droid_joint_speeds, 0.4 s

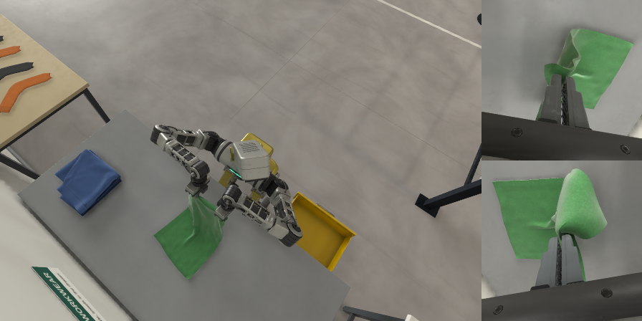R joints 134 27 -84 105 121 -101 -7, 335 -62 1059, 25 0 -97, -97 1 -25, 3. L joints 131 34 -81 108 119 -105 -11, 337 104 1058, 25 0 -97, 97 -2 25, 4. Torso joints 240. Base. Camera 532 267 2217, -37 -21 -91, -61 79 6

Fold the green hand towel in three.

[-0.15, 0.05, 0.02, 0.25, 0.31, 0.09, 0.23, 1.00, -0.10, 0.07, -0.05, 0.25, 0.35, 0.09, 0.20, 1.00, 0.002, 0.000, 0.000, 0.000]
